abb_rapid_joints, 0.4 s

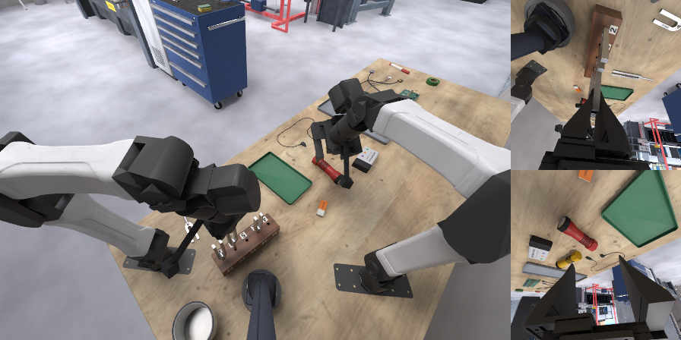R joints 25 -5 103 55 98 10, 357 -181 976, 47 7 -88, -21 98 -4, 75. L joints 88 -21 106 75 108 40, 92 83 1012, 32 -32 -89, 70 71 0, 9. Camera -85 7 1459, 61 6 -79, 9 -100 0
T_ROB_R: MoveAbsJ [24.5,-5.1,103.2,54.8,97.7,10.2], vmax, fine, tool0;
T_ROB_R: g_MoveTo 75.0;
T_ROB_L: MoveAbsJ [88.3,-21.0,105.8,74.9,108.1,40.4], vmax, fine, tool0;
T_ROB_L: g_MoveTo 8.7;

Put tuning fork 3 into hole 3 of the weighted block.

T_ROB_L: MoveAbsJ [88.3,-19.1,103.6,76.9,108.1,40.4], vmax, fine, tool0;
T_ROB_L: g_MoveTo 0.0;
